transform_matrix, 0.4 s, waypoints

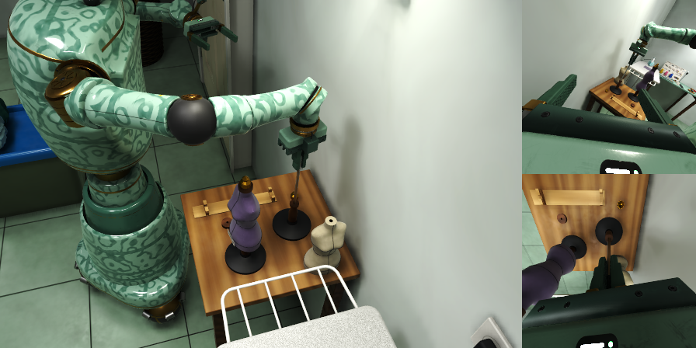R 574 -242 264, 0 0 -100, 89 46 0, 8. L 362 252 314, 67 -74 -7, -72 -67 16, 110. Base. Camera 428 -1039 1093, 4 68 -74, 100 -3 3
right matrix: -0.462 0.887 0.001 0.574 0.887 0.462 -0.004 -0.242 -0.004 -0.001 -1.000 0.264; gripper: 0.008
left matrix: 0.165 -0.722 0.672 0.362 0.057 -0.673 -0.738 0.252 0.985 0.160 -0.070 0.314; gripper: 0.110
base: 0.000 0.000 0.000

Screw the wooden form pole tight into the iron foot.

right matrix: -0.157 0.988 -0.001 0.575 0.988 0.157 -0.003 -0.242 -0.003 -0.001 -1.000 0.263; gripper: 0.019
left matrix: 0.164 -0.722 0.672 0.362 0.056 -0.673 -0.737 0.252 0.985 0.159 -0.070 0.314
